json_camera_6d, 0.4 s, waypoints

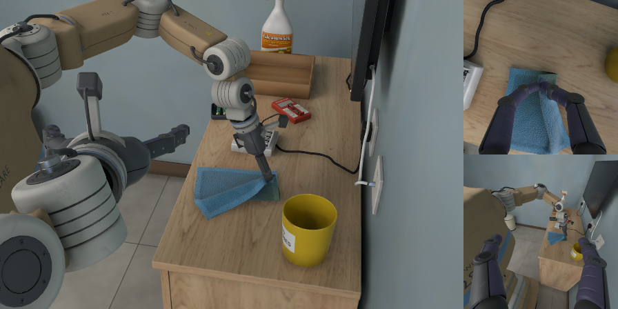R -130 -25 625, -6 -29 96, 100 -1 6, 126, tips 0 -74 146, 0 74 147. L 83 44 1253, 34 72 60, 17 58 -79, 0, tips 0 6 146, 0 -10 147. Camera 1633, 1 -81 -59
{"right": {"position": [-0.130, -0.025, 0.625], "rotation": [0.008, -0.958, -0.287, 0.998, -0.009, 0.056], "gripper": 0.126, "thumb": [0.000, -0.074, 0.146], "index": [0.000, 0.074, 0.147]}, "left": {"position": [0.083, 0.044, 1.253], "rotation": [0.924, -0.375, -0.075, 0.172, 0.583, -0.794], "gripper": 0.000, "thumb": [0.000, 0.006, 0.146], "index": [0.000, -0.010, 0.147]}}

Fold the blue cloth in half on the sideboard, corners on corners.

{"right": {"position": [-0.131, -0.025, 0.625], "rotation": [0.007, -0.958, -0.287, 0.998, -0.010, 0.056], "gripper": 0.126, "thumb": [0.000, -0.074, 0.146], "index": [0.000, 0.074, 0.147]}, "left": {"position": [0.085, 0.035, 1.299], "rotation": [0.922, -0.378, -0.079, 0.172, 0.586, -0.792], "gripper": 0.000, "thumb": [0.000, -0.020, 0.129], "index": [0.000, 0.030, 0.120]}}
